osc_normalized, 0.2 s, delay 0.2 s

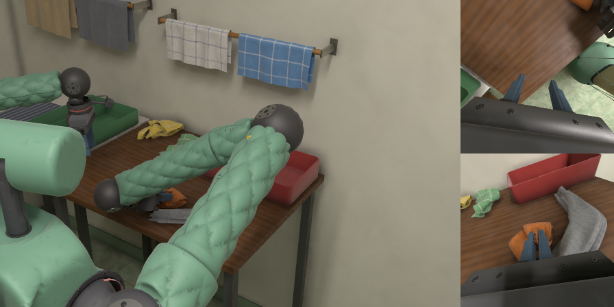R 629 165 38, 89 -15 -42, -17 -99 0, 7. L 579 421 142, 5 -7 -100, -83 -56 0, 50. Camera -357 -710 903, 73 48 -48, 56 -83 2

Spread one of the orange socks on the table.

[0.000, -0.004, -0.001, -0.003, 0.001, 0.002, 0.14, 0.001, -0.002, 0.000, 0.000, 0.000, -0.001, 0.10]
